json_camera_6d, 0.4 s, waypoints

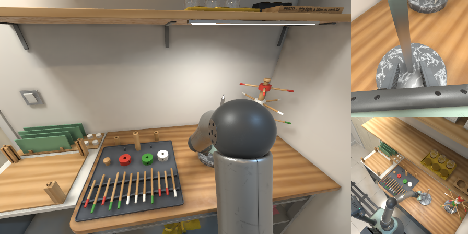R 204 166 770, 51 27 82, 75 34 -57, 40. Base. Head -9 30. Camera 600, 0 -86 -51
{"arm": {"position": [0.204, 0.166, 0.770], "rotation": [0.431, -0.902, 0.028, 0.745, 0.338, -0.574], "gripper": 0.040}, "base": [0.000, 0.000, 0.000], "head": [-0.151, 0.532]}

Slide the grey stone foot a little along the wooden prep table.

{"arm": {"position": [0.211, 0.164, 0.778], "rotation": [0.430, -0.902, 0.026, 0.746, 0.339, -0.573], "gripper": 0.040}, "base": [0.000, 0.000, 0.000], "head": [-0.151, 0.532]}
